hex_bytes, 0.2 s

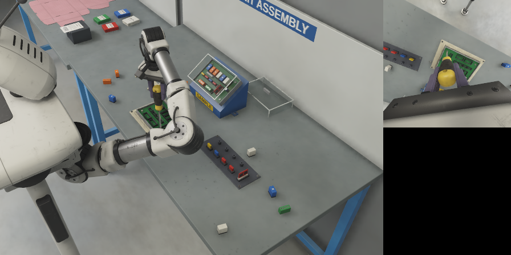R -131 830 1074, 0 100 -3, -95 1 33, 31. Base. Camera 1044, -1 68 74, 100 1 0

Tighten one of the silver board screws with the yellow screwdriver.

7FD7FD80C800800800CD3800800800
